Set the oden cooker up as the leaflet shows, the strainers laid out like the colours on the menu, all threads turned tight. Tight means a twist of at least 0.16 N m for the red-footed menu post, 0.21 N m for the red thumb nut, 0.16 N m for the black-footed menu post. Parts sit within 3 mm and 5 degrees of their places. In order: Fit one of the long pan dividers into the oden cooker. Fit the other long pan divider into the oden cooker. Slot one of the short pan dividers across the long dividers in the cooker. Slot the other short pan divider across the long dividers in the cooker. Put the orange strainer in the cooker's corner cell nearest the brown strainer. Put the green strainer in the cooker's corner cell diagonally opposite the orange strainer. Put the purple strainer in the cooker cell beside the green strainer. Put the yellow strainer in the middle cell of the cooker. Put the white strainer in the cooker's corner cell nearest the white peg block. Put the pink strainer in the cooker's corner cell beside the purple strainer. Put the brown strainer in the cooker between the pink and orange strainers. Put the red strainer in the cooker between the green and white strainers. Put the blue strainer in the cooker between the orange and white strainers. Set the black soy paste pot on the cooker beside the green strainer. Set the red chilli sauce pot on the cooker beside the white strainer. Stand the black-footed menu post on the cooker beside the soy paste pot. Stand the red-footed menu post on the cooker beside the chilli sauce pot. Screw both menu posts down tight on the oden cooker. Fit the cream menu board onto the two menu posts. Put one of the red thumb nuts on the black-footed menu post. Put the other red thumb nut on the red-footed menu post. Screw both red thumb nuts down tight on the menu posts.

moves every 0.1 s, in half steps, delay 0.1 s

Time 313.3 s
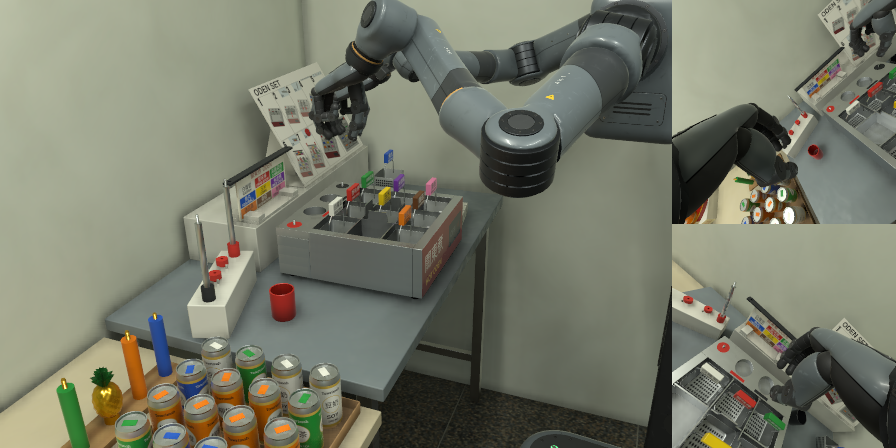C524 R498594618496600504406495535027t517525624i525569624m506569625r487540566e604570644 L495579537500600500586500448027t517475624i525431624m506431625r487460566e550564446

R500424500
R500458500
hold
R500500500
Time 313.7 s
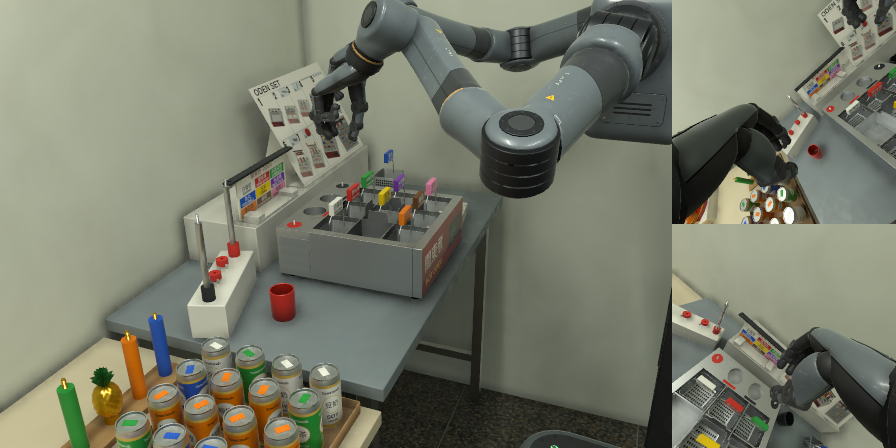C524 R499581618496600504406495535027t517525624i525569624m506569625r487540566e602565644 L495579537500600500586500448027t517475624i525431624m506431625r487460566e550564446

hold
B501500500
B508500503
B522500509
B536500515
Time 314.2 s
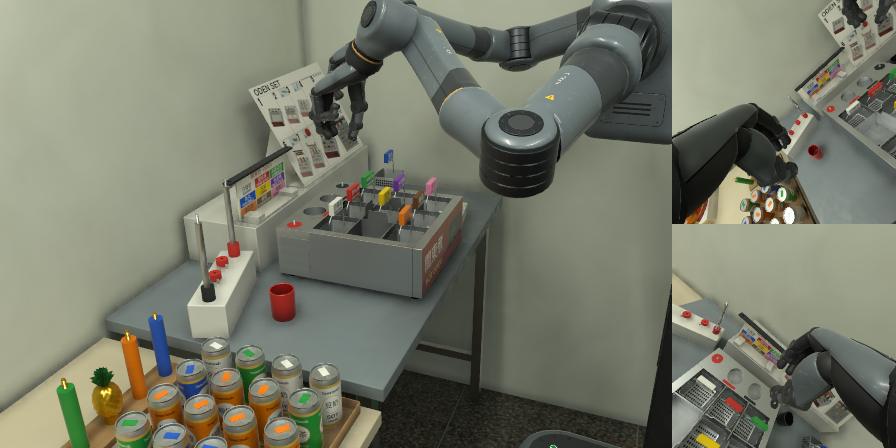C524 R497580618496600504406495534027t517525624i525569624m506569625r487540566e597565645 L494578537499600500586501449027t517475624i525431624m506431625r487460566e547564447

B547501519
B552501521
L494504502500500498500 B553501521
B547501518
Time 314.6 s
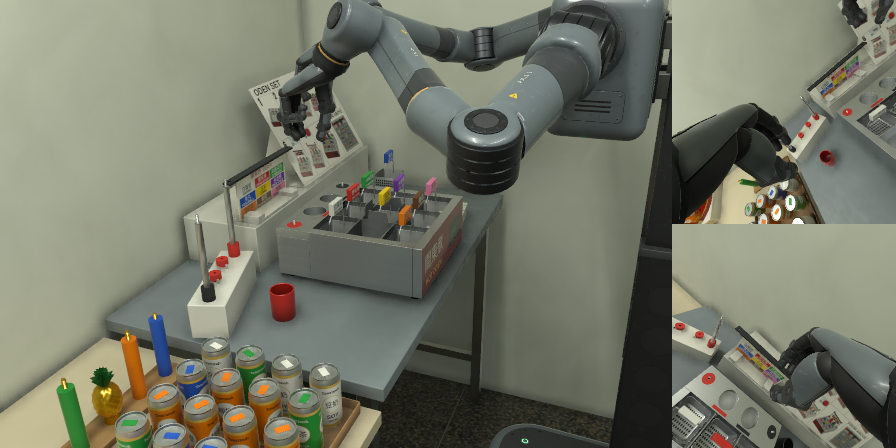C524 R472581620496600503404495529027t517525624i525569624m506569625r487540566e571566653 L474579538500600500589500454027t517475624i525431624m506431625r487460566e534564452

B538501515
B525500509
B510500502
hold
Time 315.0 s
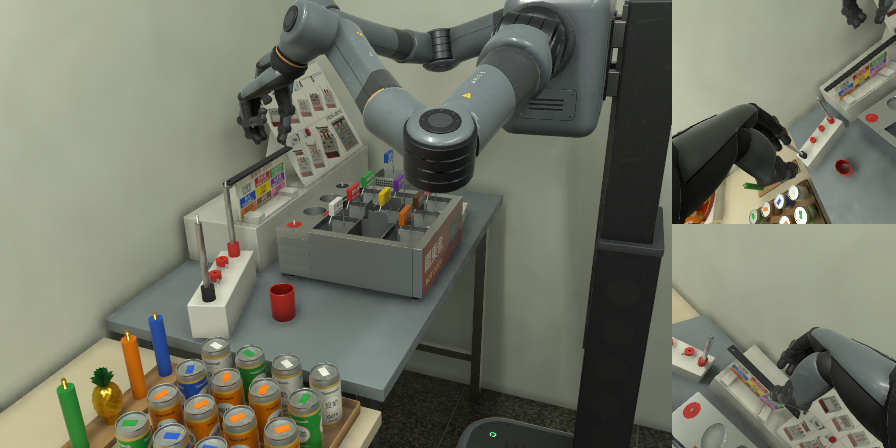C524 R456582620497600503403496525027t517525624i525569624m506569625r487540566e557565656 L461580539501600500591499458027t517475624i525431624m506431625r487460566e526564454

hold
hold
hold
hold
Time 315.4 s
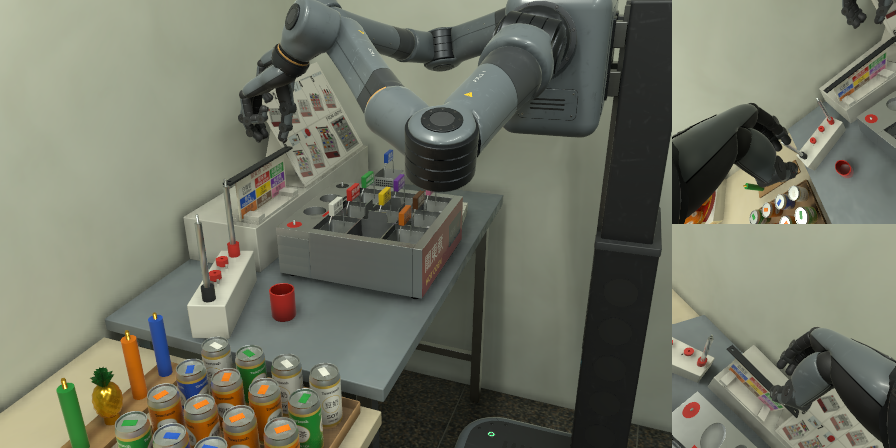C524 R458580620496600504403495525027t517525624i525569624m506569625r487540566e557565656 L463579539500600500590500457027t517475624i525431624m506431625r487460566e526564454

hold
hold
hold
hold
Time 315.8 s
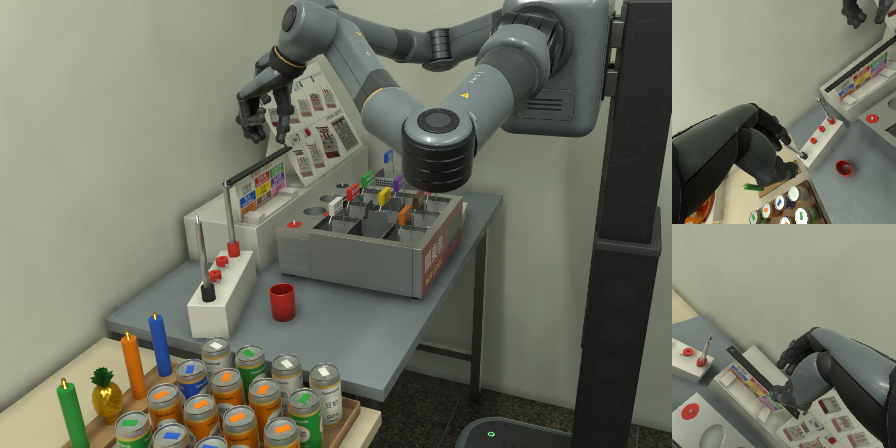C524 R457581620496600503403495525027t517525624i525569624m506569625r487540566e557565656 L462579539500600500591500457027t517475624i525431624m506431625r487460566e526564454

R514498520
R528502546500502500500
R546522572498504498500t499500500
R559542588498504498500
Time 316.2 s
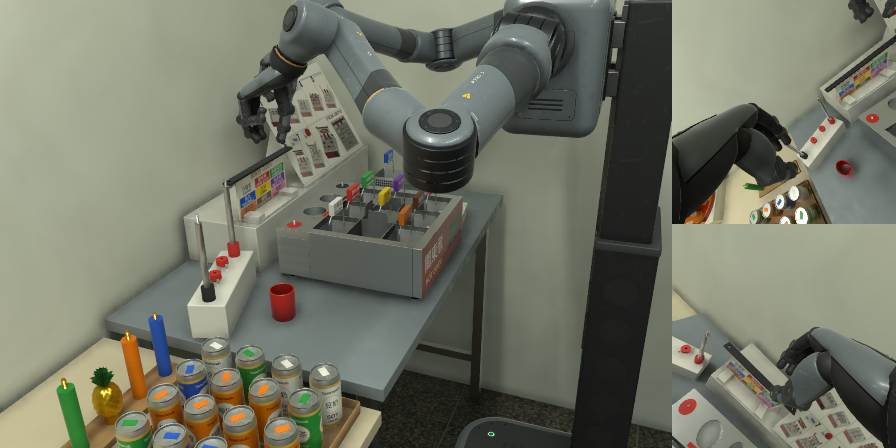C524 R461582626496600503404495526027t517525624i525569624m506569625r487540566e564568662 L462579538500600500591500458027t517475624i525431624m506431625r487460566e526564454

R565552594500504500500
R565556596500504500500e592522547
R563556594498504498500e592514541
R563556594498504498500e592508535
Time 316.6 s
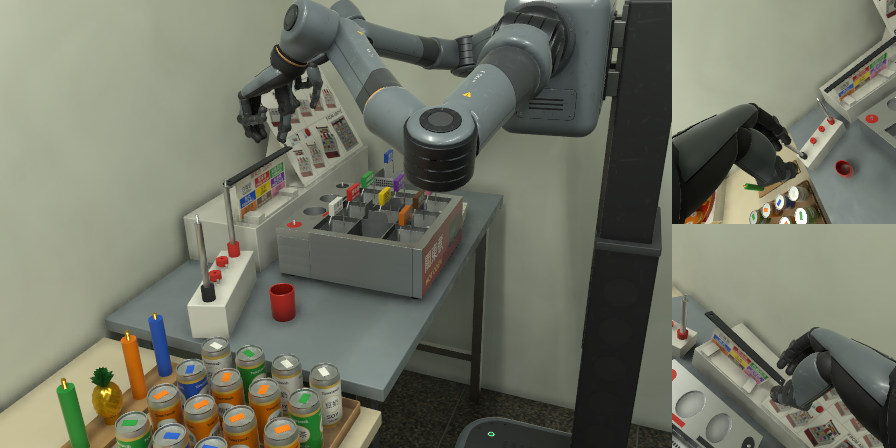C524 R475593647496600503404496529027t516525624i525569624m506569625r487540566e584573672 L462579539500600500590500457027t517475624i525431624m506431625r487460566e526564454

R565556596500506498500
R565554596500506498500
R565554594500504498500
R563554594500504498500
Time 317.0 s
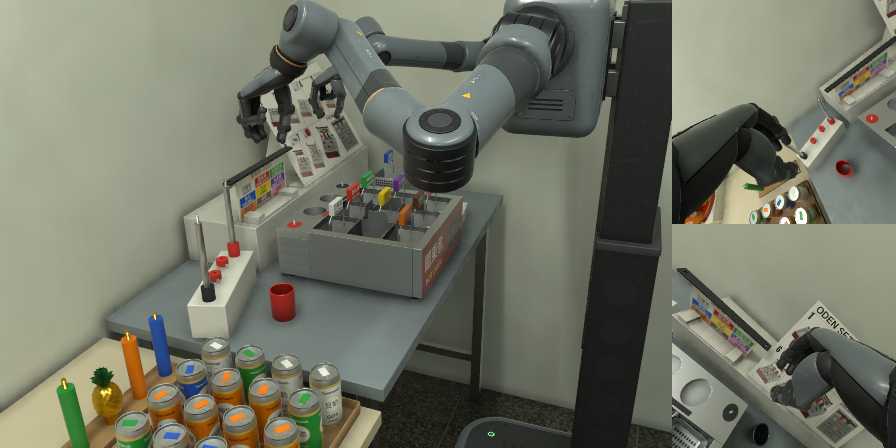C524 R489605668498600502405497533027t516525624i525569624m506569625r487540566e604574677 L462579539500600500591500457027t517475624i525431624m506431625r487460566e526564454

R563556596498504498500
R563556594498504500500
R563554594500506500500
R563554594500506498500
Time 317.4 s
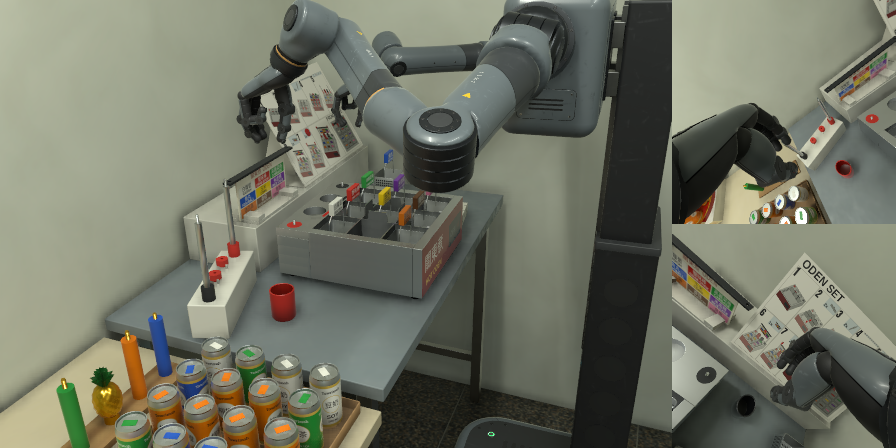C524 R503618689498600501407498536027t516525624i525569624m506569625r487540566e619572678 L462579539500600500591500457027t517475624i525431624m506431625r487460566e526564454

R563554594500504498500e542480502
R563554594500504498500
R563554594500504500500
R561554592500504500500
